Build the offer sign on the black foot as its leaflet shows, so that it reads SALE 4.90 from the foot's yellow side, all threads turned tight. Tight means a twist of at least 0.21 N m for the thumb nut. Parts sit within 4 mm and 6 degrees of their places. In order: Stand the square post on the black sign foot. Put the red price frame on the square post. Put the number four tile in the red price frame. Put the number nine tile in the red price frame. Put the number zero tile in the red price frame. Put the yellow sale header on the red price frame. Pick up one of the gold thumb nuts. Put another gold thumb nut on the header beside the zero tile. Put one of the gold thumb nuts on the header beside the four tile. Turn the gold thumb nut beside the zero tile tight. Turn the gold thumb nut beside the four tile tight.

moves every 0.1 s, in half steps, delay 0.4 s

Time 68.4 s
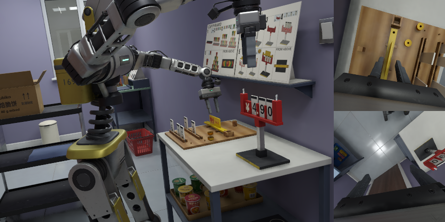C512 R554516451500600500516500599110e488473425 L555589641510594467405500470034e482512651

L500542500
L500530500
L500516500
hold
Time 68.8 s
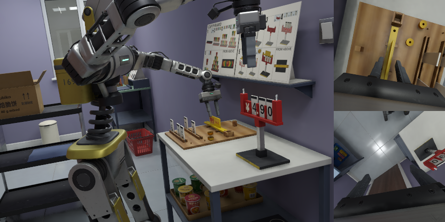C512 R554516451500600500516500599110e488473425 L555595641510594467405500470034e483514650

L500502500
L500500500500500500466
hold
hold
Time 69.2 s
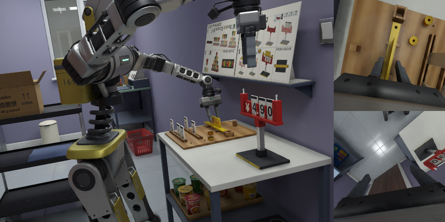C512 R554516451500600500516500599110e488473425 L555600641510594467405500470034e485516649

hold
hold
hold
L501474499
